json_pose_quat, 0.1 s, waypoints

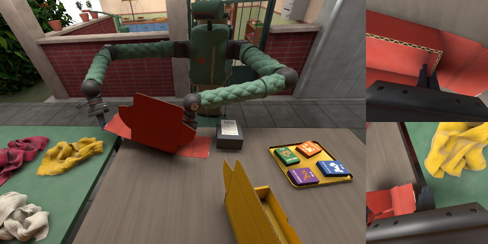R 948 -421 86, 45 34 -83, 1 -93 -38, 0. L 907 -22 28, 31 -25 -92, -1 96 -27, 3. Base. Camera 1466 175 635, -74 -23 -63, -25 97 -6
{"right": {"position": [0.948, -0.421, 0.086], "rotation": [0.188, -0.955, 0.038, -0.227], "gripper": 0.000}, "left": {"position": [0.907, -0.022, 0.028], "rotation": [0.154, -0.027, 0.979, -0.134], "gripper": 0.003}, "base": [0.000, 0.000, 0.000]}

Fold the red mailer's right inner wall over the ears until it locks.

{"right": {"position": [0.948, -0.399, 0.078], "rotation": [0.187, -0.955, 0.043, -0.226]}, "left": {"position": [0.907, -0.026, 0.027], "rotation": [0.156, -0.020, 0.984, -0.089], "gripper": 0.000}}
